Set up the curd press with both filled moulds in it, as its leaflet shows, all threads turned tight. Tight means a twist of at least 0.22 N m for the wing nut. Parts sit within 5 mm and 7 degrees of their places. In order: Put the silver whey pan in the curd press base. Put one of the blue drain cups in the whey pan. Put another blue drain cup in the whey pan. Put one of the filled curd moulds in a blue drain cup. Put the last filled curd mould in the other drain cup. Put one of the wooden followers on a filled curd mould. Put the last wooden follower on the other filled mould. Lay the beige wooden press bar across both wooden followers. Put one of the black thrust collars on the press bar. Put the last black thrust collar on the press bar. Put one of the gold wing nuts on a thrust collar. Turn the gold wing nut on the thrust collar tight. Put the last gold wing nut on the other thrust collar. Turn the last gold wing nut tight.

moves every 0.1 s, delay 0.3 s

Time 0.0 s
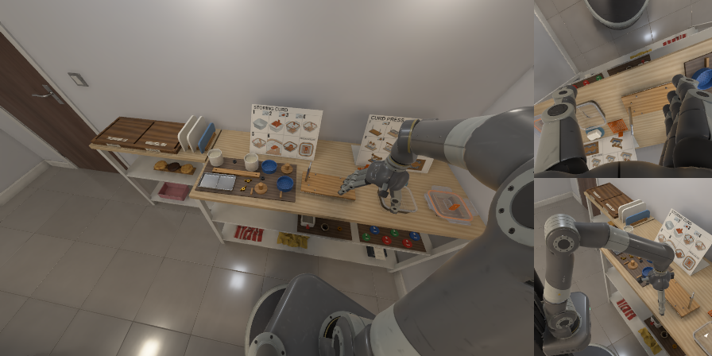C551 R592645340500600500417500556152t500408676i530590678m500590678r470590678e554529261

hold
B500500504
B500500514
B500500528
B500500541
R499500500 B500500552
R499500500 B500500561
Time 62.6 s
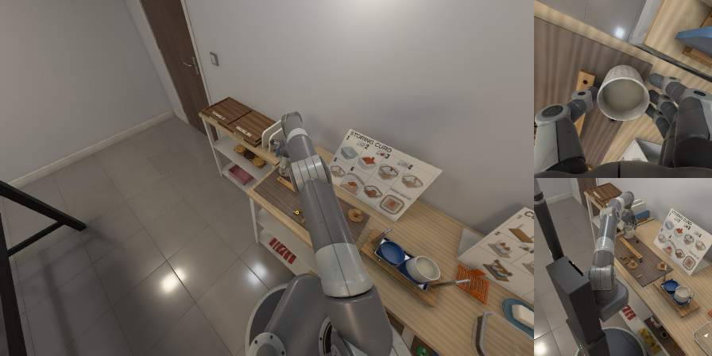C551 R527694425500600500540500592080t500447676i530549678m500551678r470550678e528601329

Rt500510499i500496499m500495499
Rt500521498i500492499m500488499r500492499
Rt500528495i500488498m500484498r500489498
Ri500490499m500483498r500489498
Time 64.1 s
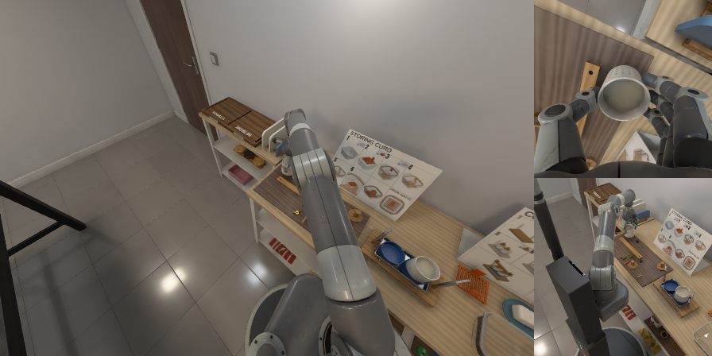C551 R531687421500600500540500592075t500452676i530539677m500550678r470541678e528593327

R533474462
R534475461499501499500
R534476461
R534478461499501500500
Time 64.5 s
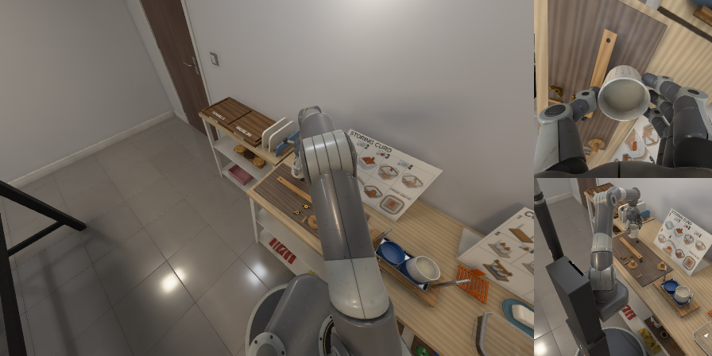C551 R543675406500600501540499592075t500452676i530539677m500550678r470541678e529570316

R535478461
R535479460
R535480460
R535481460e510479473
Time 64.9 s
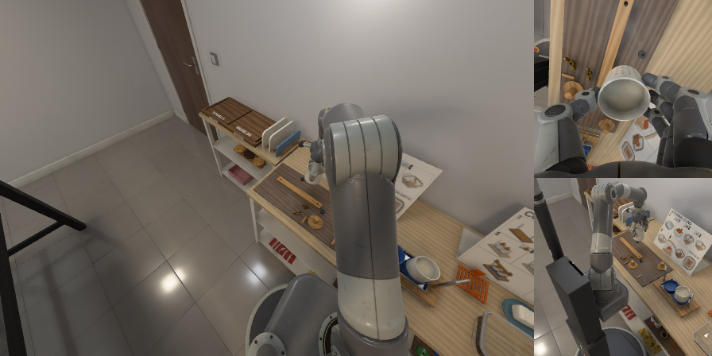C551 R558665388500600501541499591075t500452676i530539677m500550678r470541678e534554304

R536481460
R535482460499501499500
R536483460
R536484460
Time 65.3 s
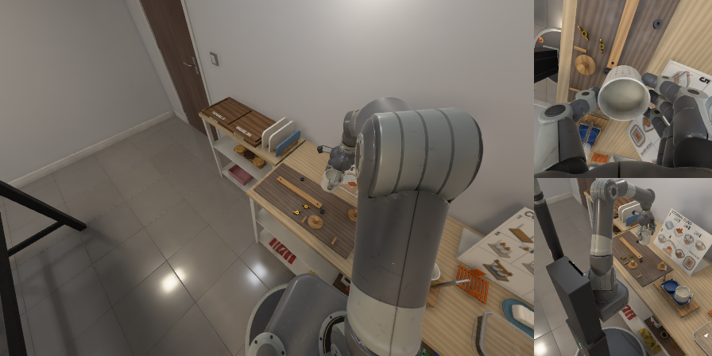C551 R574656368500600501541499591075t500452676i530539677m500550678r470541678e541540287

R536485460
R536486459
R536488458499501500500
R537489458
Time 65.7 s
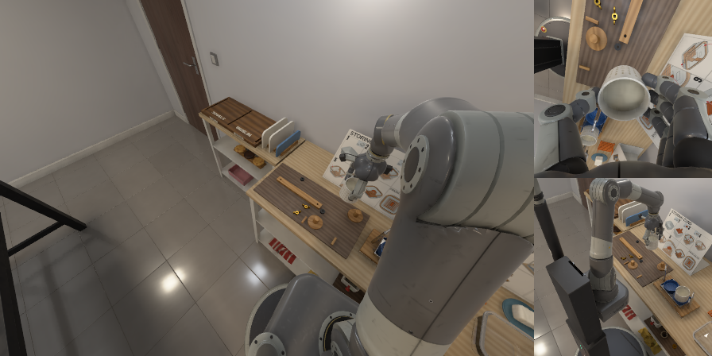C551 R588650353500600501542499591075t500452676i530539677m500550678r470541678e545534277

R537491459
R536494459
R536496458
R536501458499501500500
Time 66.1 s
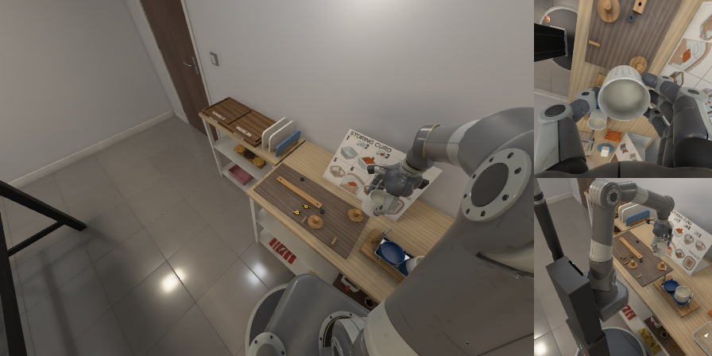C551 R604645334500600501542499591075t500452676i530539677m500550678r470541678e551530265

R535508460
R531520465
R526531471e509506520
R515541482
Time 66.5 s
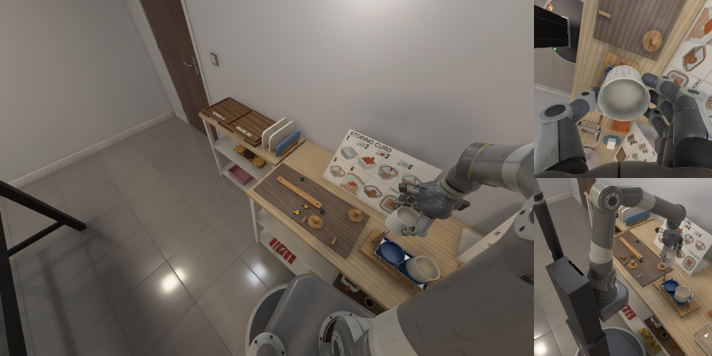C551 R621646313499600501543500590075t500452676i530539677m500550678r470541678e555528258

R506545494
R500541499
R499533500
R499522500
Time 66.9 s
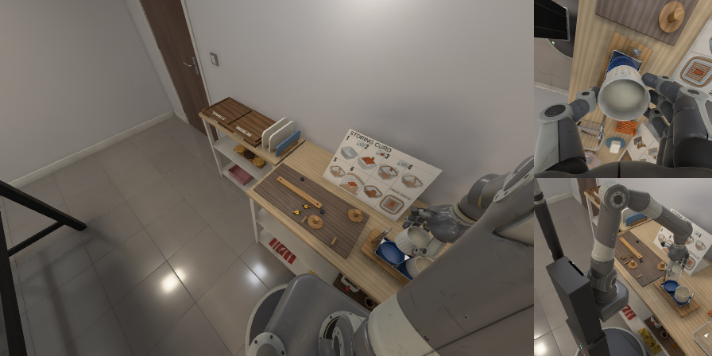C551 R628661305499600500543500590075t500452676i530538677m500550678r470541678e559531266

R500513500
R499506500
hold
hold
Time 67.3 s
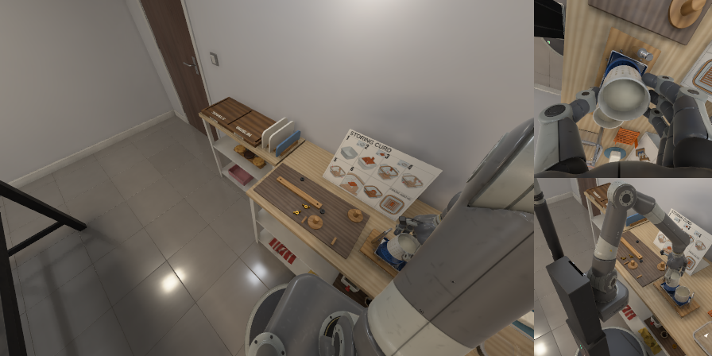C551 R629674305500600500543500590075t500452676i530538677m500550678r470541678e564536276

hold
hold
R500499501
hold
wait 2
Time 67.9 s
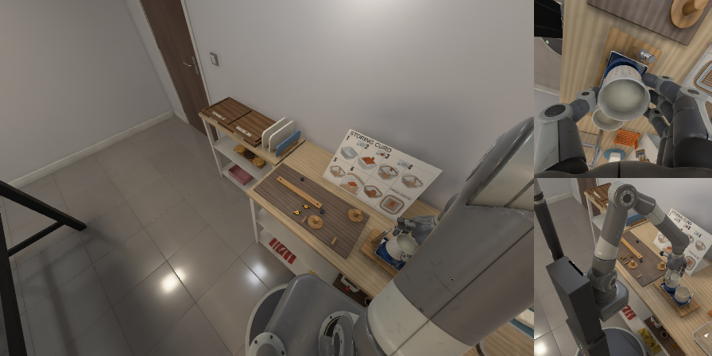C551 R628675305500600500543500590075t500452676i530538677m500550678r470541678e565536276

R499506499
R499512499
R500515499
R500514500
R500514500
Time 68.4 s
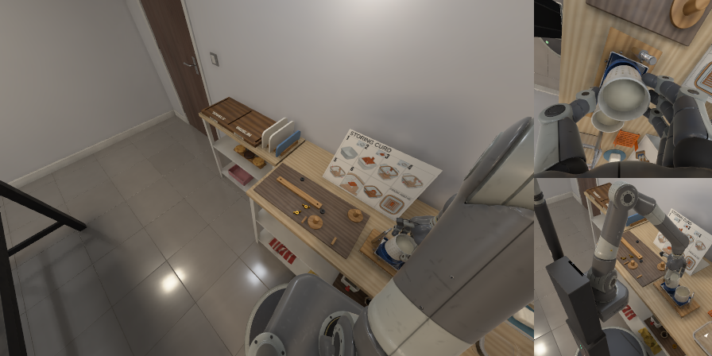C551 R628677305500600500543500590075t500452676i530538677m500550678r470541678e565536277

R500513500
R500511500
R500509499
hold
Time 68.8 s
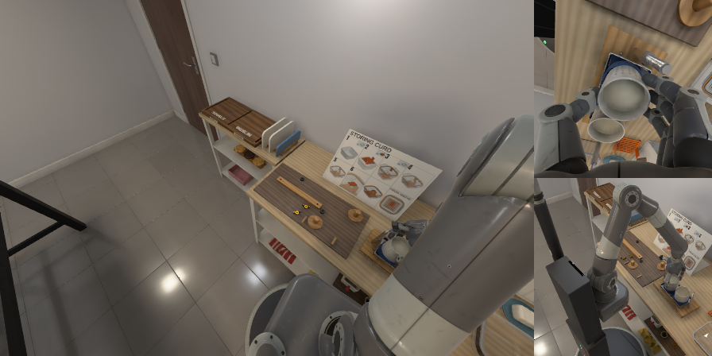C551 R628684305500600500543500590075t500452676i530538677m500550678r470541678e568539281

hold
R500500500
hold
Rt500521497i500492499m500484499r500490499
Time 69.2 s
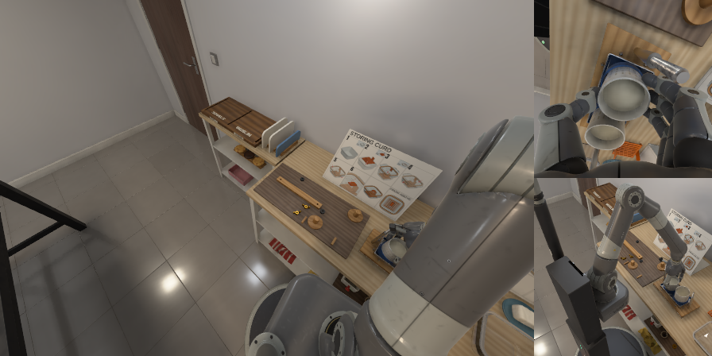C551 R628687305500600500543500590075t500452676i530538677m500550678r470541678e570541283

Rt500507499i500497500m500494500r500496500
Rt500499500i500501500m500501500r500501500
Rt500498500i500502500m500502500r500502500
Rt500497500i500503500m500503500r500503500
Rt500496500i500504500m500504500r500504500
Rt500488500i500519500m500511500r500516500
Rt500490500m500509500
Ri500513500m500504500
Rm500499500
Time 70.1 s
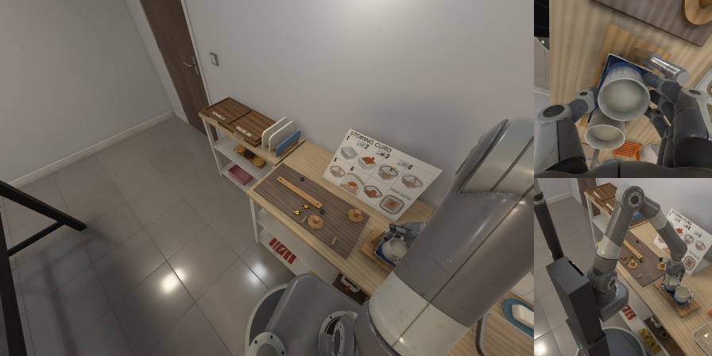C551 R628687305500600500543500590082t500448676i530542677m500554678r470545678e570541283

hold
hold
R500493500
R500485500
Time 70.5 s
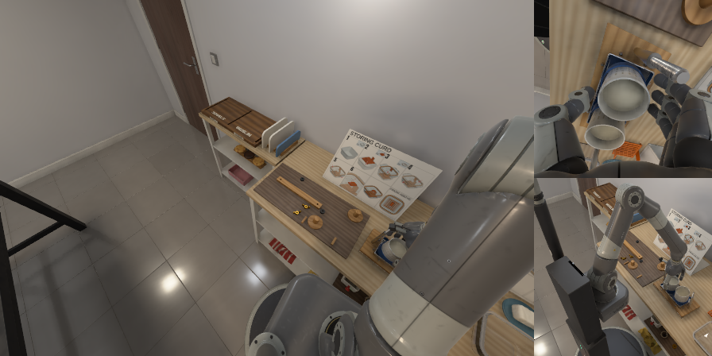C551 R628687305500600500543500590099t500439676i530559678m500561678r470559678e570541283

R499475500e486490488
R500468500e483488484
R500463500
R500461500
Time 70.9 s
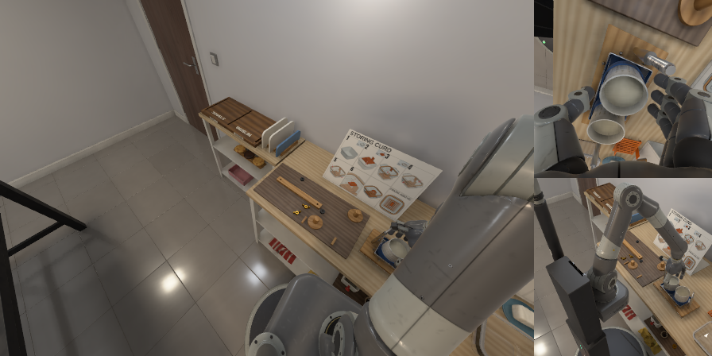C551 R628683305500600500543500590099t500438676i530559678m500560678r470559678e569539282

R500465500
R500473500
R500481500
R500488500
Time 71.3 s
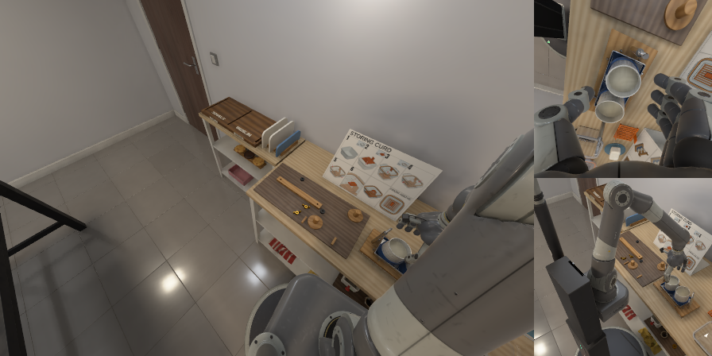C551 R628666305500600501543499590099t500438676i530559678m500560678r470559678e562533272

R500494500
hold
hold
hold
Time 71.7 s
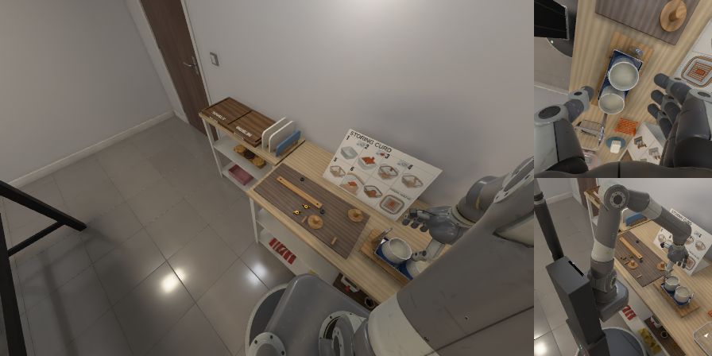C551 R628659305500600500543500590099t500438676i530559678m500560678r470559678e559531266

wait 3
R499493501t500510500i500491500m500492500r500491500
R495486501t500514500i500487500m500489500r500488500
R484485502t500512500i500487500m500488500r500488500
R472490506500501500500t500508500i500488500m500488500r500488500
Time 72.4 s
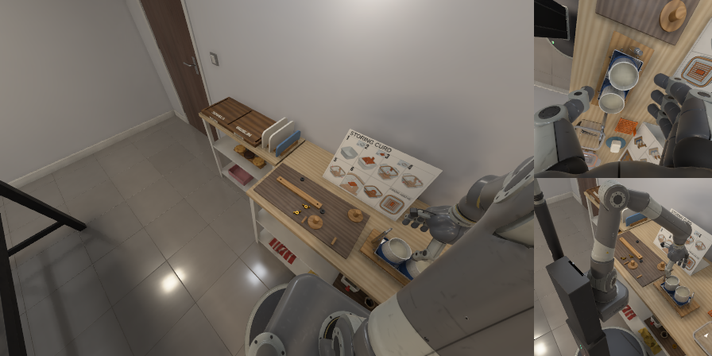C551 R628659305500600500543500590099t500438676i530559678m500560678r470559678e559531265

R464500515t500511500i500488500m500488500r500488500
R463509524t500511500i500488500m500488500r500488500
R469517533t500512500i500495500m500489500r500495500
R478521540500501500500t500505500i500495500m500495500r500495500
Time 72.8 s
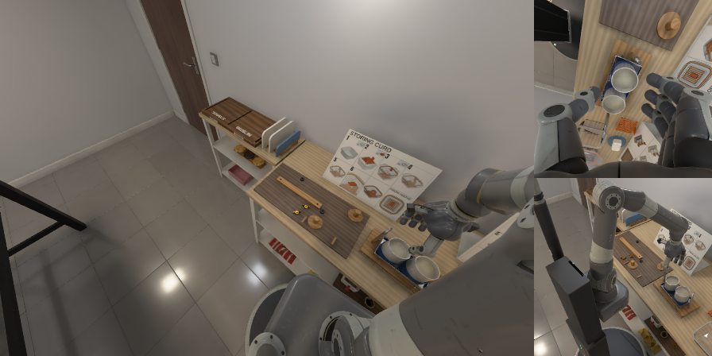C551 R621653306500600500544500590073t500451676i530545678m500547678r470546678e555528258

R487523543t500505500m500496500r500496500
R493524544t500505499i500497500m500497499e497517548
R498525545t500503500i500499500m500499500
R502527544501501500500t500505499i500497500m500497500r500497500
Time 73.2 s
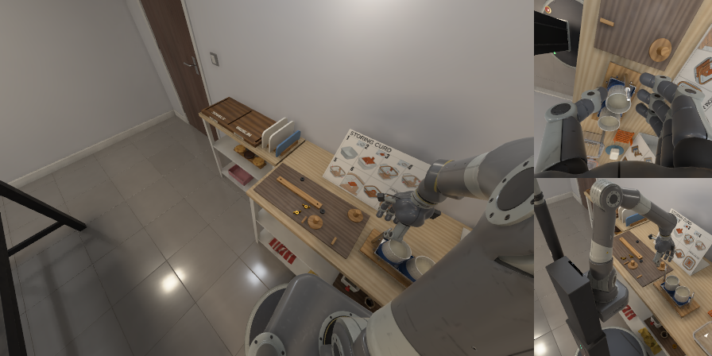C551 R608660320501600500545500590049t500462676i530535678m500534678r470536678e553530265

R504528539t500500501i500500501m500500501r500499500
R504528533t500499500i500501500m500501500r500501500
R504527524i500501500m500501500
R503524516t500499500r500501500
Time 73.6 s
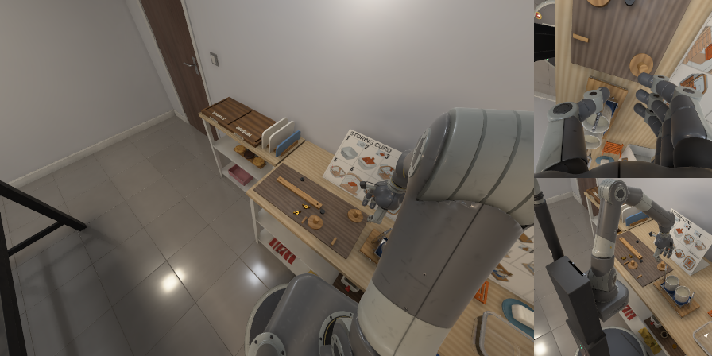C551 R606671339500600499545501589043t500466676i530532678m500532678r470532678e553539286

R503518508502501500500
R502512503
hold
R500501500
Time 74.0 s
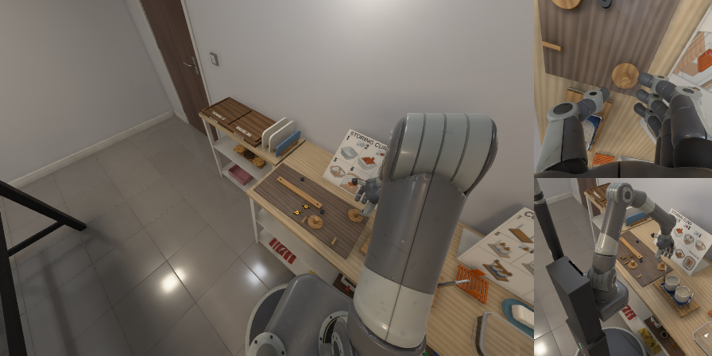C551 R607683351500600499546501589044t500465676i530532678m500533678r470533678e555548298

R500500500500500500500
hold
hold
hold
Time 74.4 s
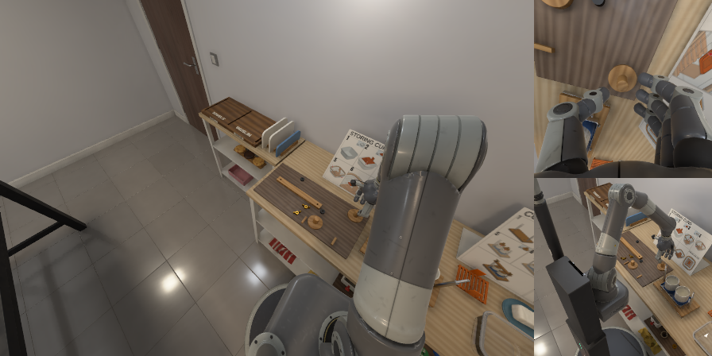C551 R608686352500600500546500589044t500465676i530532678m500533678r470533678e556550300

hold
hold
R501507499
R501515498
R500520498
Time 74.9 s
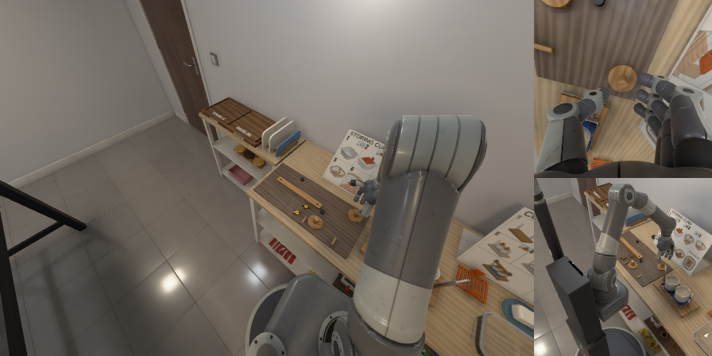C551 R608686352500600500546500589044t500465676i530532678m500533678r470533678e556550300

R500521499
R500517500
R500512500
R500506500
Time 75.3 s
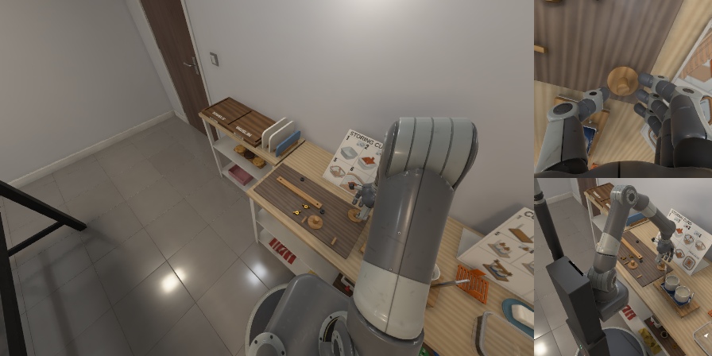C551 R608693351500600500546500589044t500465676i530532678m500533678r470533678e558552303

hold
hold
hold
Rt500508500i500492500m500491500r500492500
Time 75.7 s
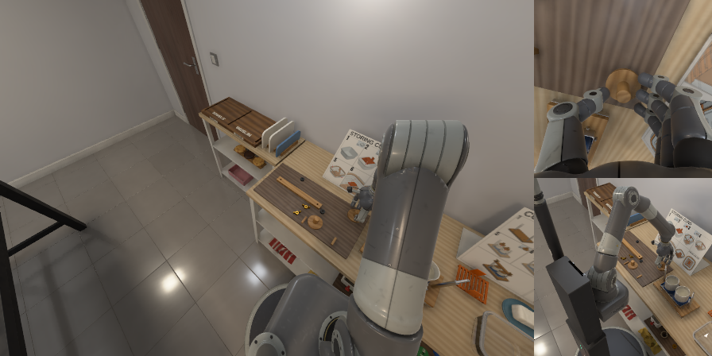C551 R608697351500600500546500589044t500465676i530532678m500533678r470533678e560555305

Rt500512500i500488500m500487500r500488500
Rt500512500i500488500m500487500r500488500
Rt500503499i500498499m500498499r500498499
Rt500510497i500495498m500494498r500495498
Rt500519493i500491497m500489496r500491497
Rt500524490i500488496m500485495r500488496
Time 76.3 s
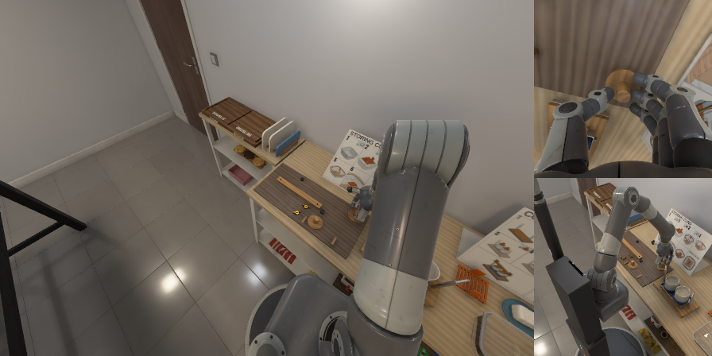C551 R608697351500600500546500589024t500475676i530522678m500522679r470522678e560555305

Rt500520491
Rt500518492i500494498m500480493r500494498
Rt500514494i500498500m500478493r500498500
Rt500513496
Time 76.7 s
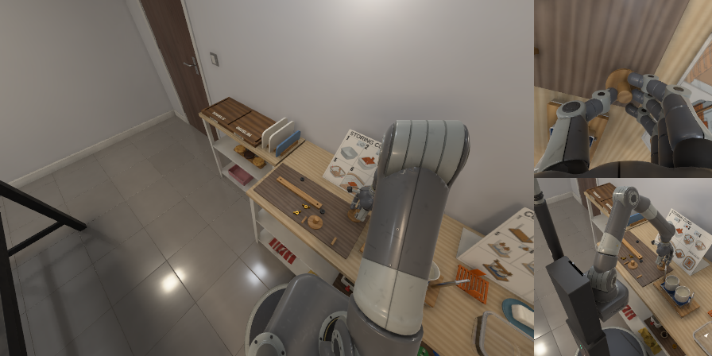C551 R608697351500600500546500589020t500481674i530514675m500524678r470514675e560555305

Rt500511496i500501501m500479494r500501501
Rt500511496m500480494
R500497500t500509497i500502501m500485496r500502501
R501491499t500508497i500503501r500503501e495497497
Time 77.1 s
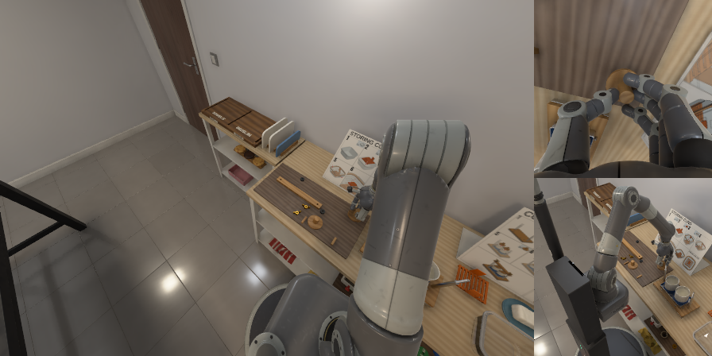C551 R608697351500600500546500589019t500483673i530509674m500525679r470509674e560555305

R507483497t500507498m500484496
R515476494t500506498i500502501m500483495r500502501
R524471491
R531470486500499500500t500506498i500501501m500486496r500501501
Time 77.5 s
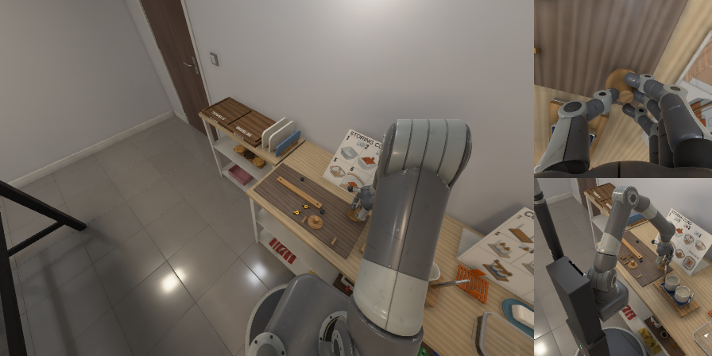C551 R608695351500600500546500589020t500482674i530511675m500525679r470511675e558554304

R535470482t500505498i500501501m500487496r500501501
R536471479t500505499
R535473474t500504499i500501501m500488497r500501501
R532475470m500488496
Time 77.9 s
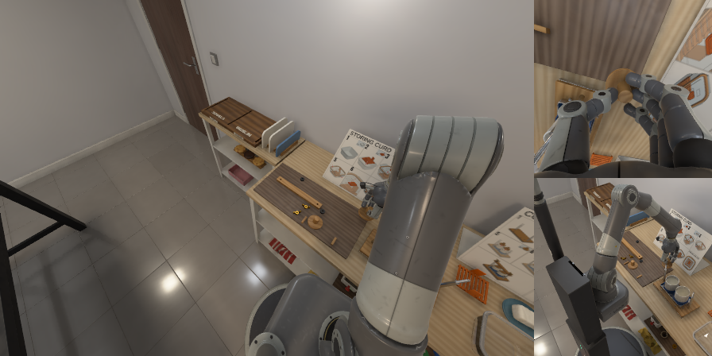C551 R618683347500600501546499589020t500481675i530513676m500524679r470513676e561549298

R529477465t500504499i500501500m500489497r500501500
R525479461t500503499i500502500m500490497r500502500e506489481
R521481458t500502499m500491497e503489480
R517483456500499500500
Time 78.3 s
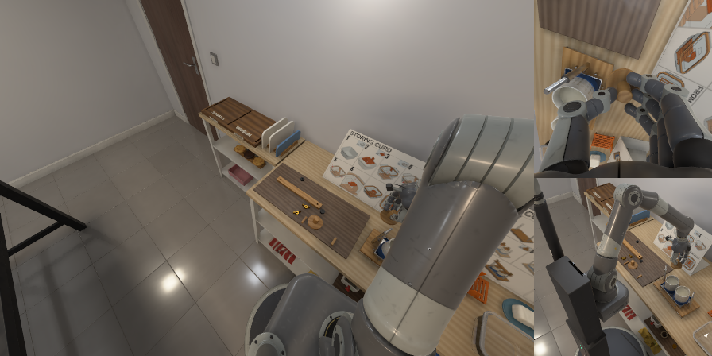C551 R633671335500600501545499589021t500479676i530514677m500523679r470514677e567544290

R513487452m500490497
R509491451t500507498i500499500m500489497r500499500
R507495452t500508497m500489496
R504500455t500509497i500498499r500498499
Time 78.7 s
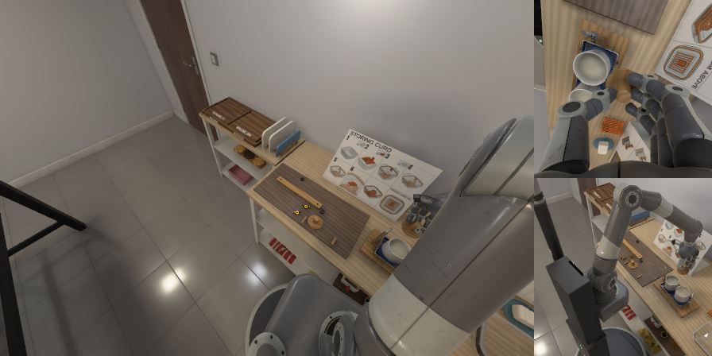C551 R643663317500600501545499589021t500478676i530516677m500522679r470516677e569538279

R502507462m500489496
R501513472499500500500t500508498i500499500r500499500
R501514483m500488496
R501513492
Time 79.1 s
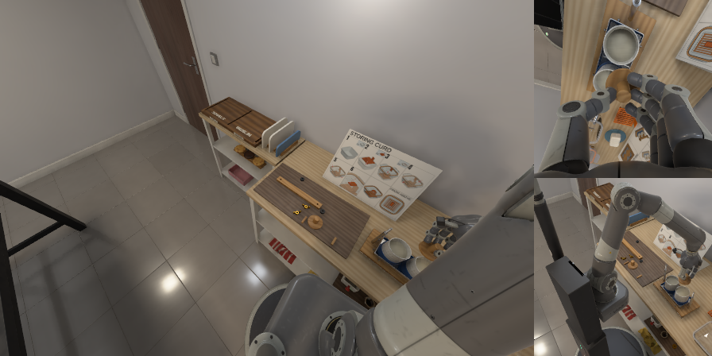C551 R646660296500600501545499590021t500478676i530515677m500522679r470515677e569534269

R500508497t500507498m500490497
R500503499t500506498i500501500r500501500
Rt500505498m500491497
Rt500504498i500502500r500502500
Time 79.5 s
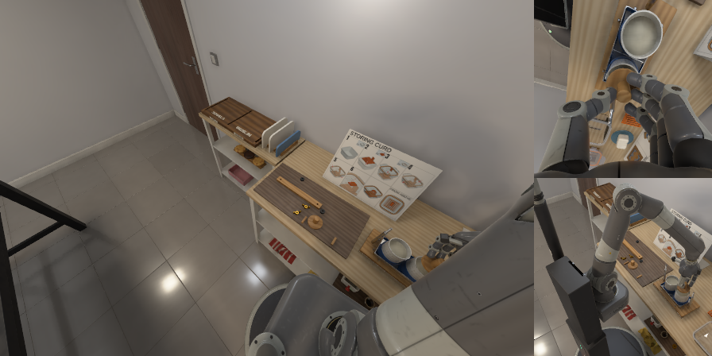C551 R646666287500600501544499590020t500478676i530514677m500522679r470514677e572534268

Rt500504499
Rm500490496
Rt500508498i500499500m500489497r500499500
Rt500509497i500498500m500489497r500498500
hold
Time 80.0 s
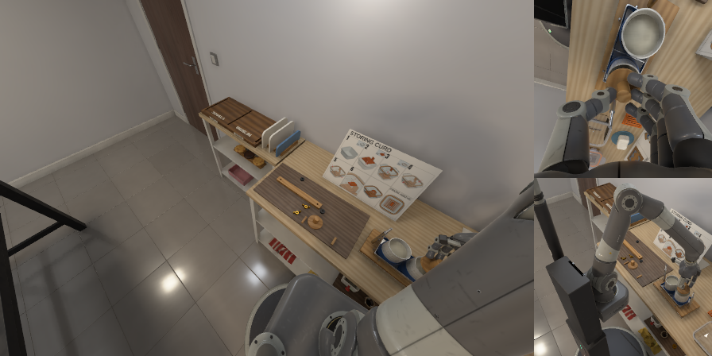C551 R646667287500600501545499590021t500478676i530516677m500522679r470516677e572535269

hold
R500507501500499500500t500505498m500490497
R499514501t500504499i500501500r500501500
R499517501m500491497
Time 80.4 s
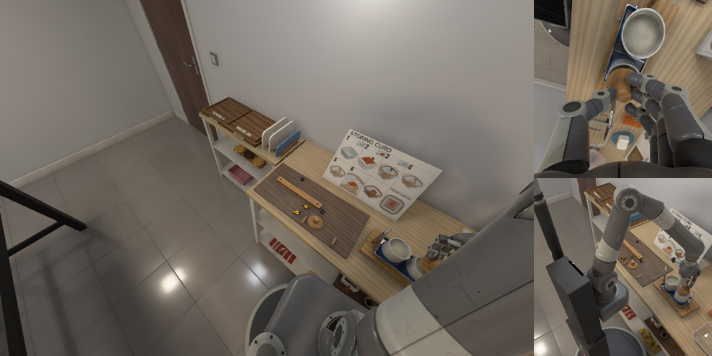C551 R646667287500600501545499590021t500478676i530515677m500522679r470515677e572535269

R500516501t500503499
R500514499500500499500i500501501r500501501
R499512500
R500506500t500506498m500490497
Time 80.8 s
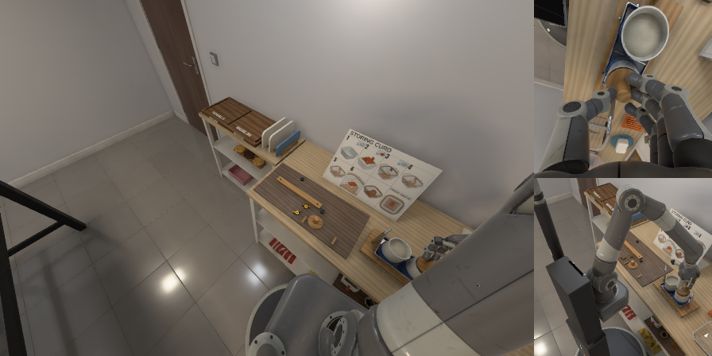C551 R646672287500600500544500590021t500478676i530515677m500522679r470515677e574536271

hold
Rt500505498m500491497
R500500500
Rt500503499m500494498
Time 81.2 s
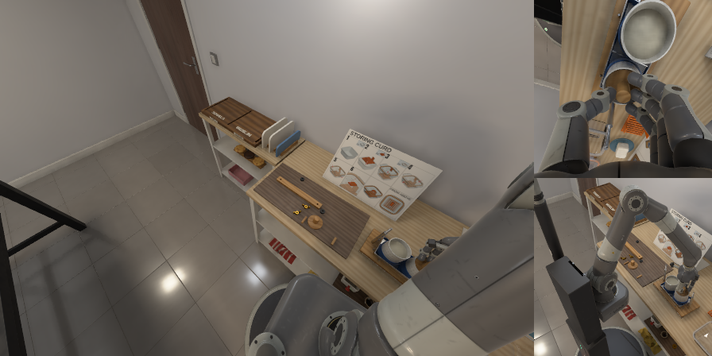C551 R646677287501600500544499590021t500477676i530516678m500522679r470516678e577538273

Rt500501500m500498500
Rt500499500i500501500m500501500r500501500
Rt500498500i500503500m500502500r500503500
Rt500497500i500504500m500503500r500504500
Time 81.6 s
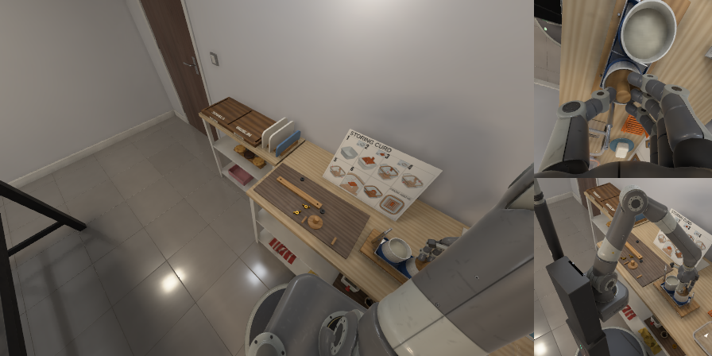C551 R646677287501600500544499590021t500477676i530516678m500522679r470516678e576538273

Rt500496500i500505500m500504500r500505500
Rt500490499i500513500m500509499r500513500
Rt500492499m500507499
Rm500504499
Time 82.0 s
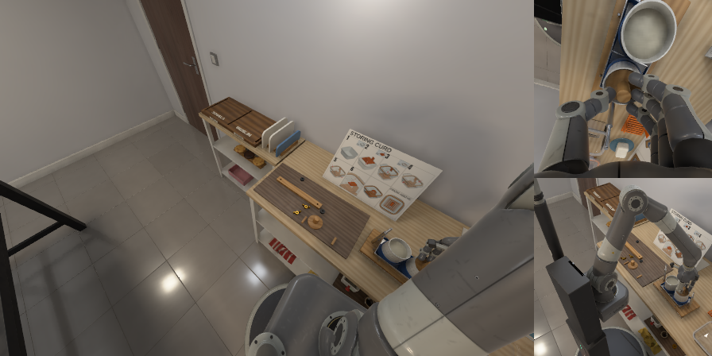C551 R646677287501600500544499590026t500475676i530518678m500524679r470518678e576538273

hold
Rt500499500
hold
hold
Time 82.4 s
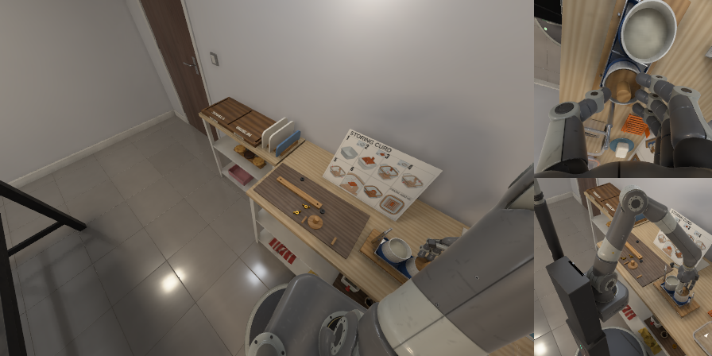C551 R646677287501600500544499590041t500467676i530530678m500532678r470530678e576538273

R499492500t500499500i500502500m500501500r500501500
R498483502
R491475506i500501500
R483470510
R472470517499501501500
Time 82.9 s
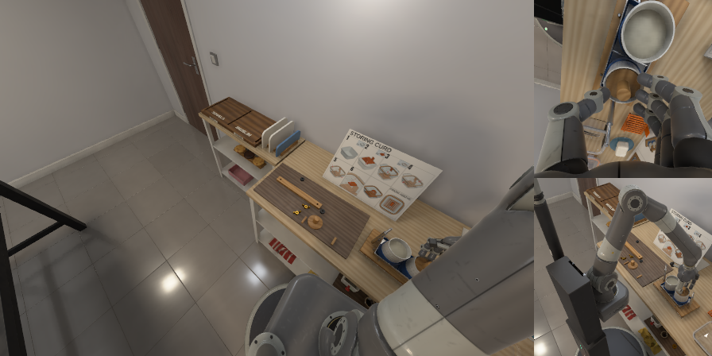C551 R645675287501600500544499590043t500466676i530532678m500532678r470532678e576537272

R463473522
R458479526
R456484527500501500500
R455489528
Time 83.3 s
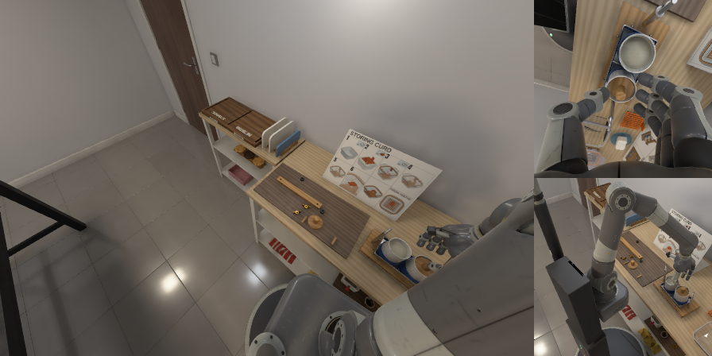C551 R636662293501600500544499590044t500466676i530533678m500532678r470532678e566532265

R454493529
R454496529
R454499529500501501500
R454502528
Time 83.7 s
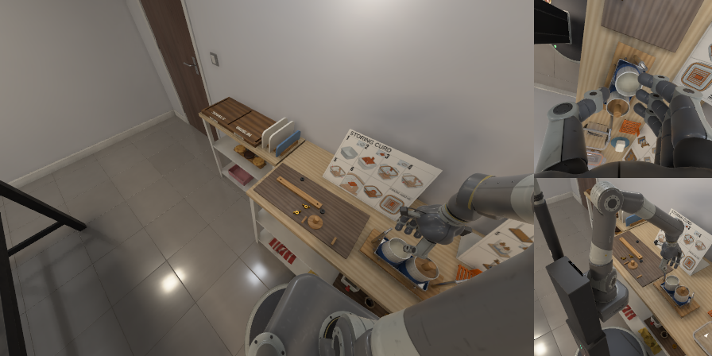C551 R617655306502600500545499589044t500466676i530533678m500532678r470532678e556528255

R454504528
R454507528
R455510528
R456514528501501501500e488504521
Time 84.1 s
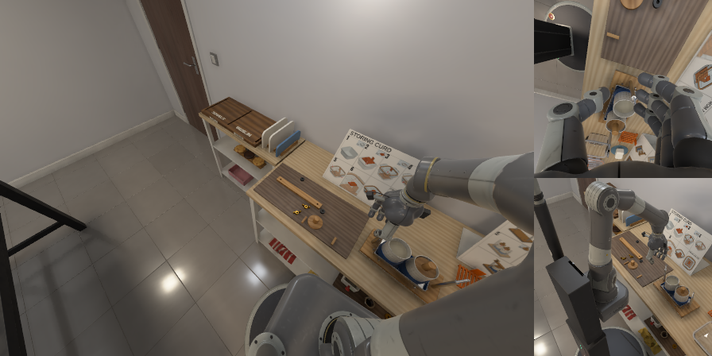C551 R596655318501600500546500589044t500466676i530533678m500532678r470532678e552527252

R457518527
R458522526
R462527524
R468532520501501501500
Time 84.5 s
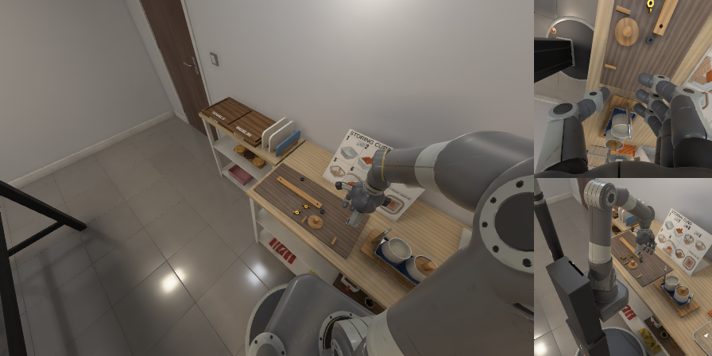C551 R576661331501600500547500588044t500466676i530533678m500532678r470532678e548528259

R474535516
R482534511
R491530506
R497521502
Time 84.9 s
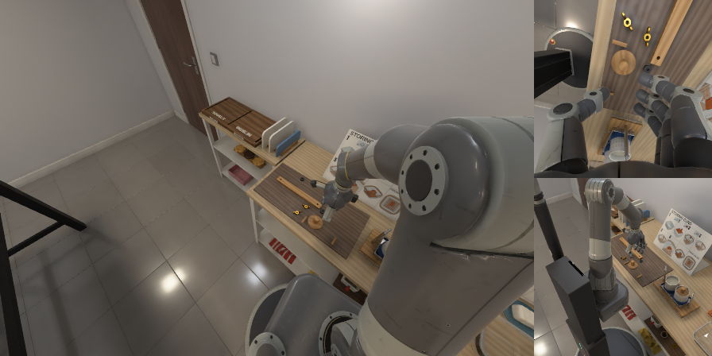C551 R561673341501600499548500588044t500466676i530533678m500532678r470532678e542533273

R500513500
R500507500
hold
R501500500
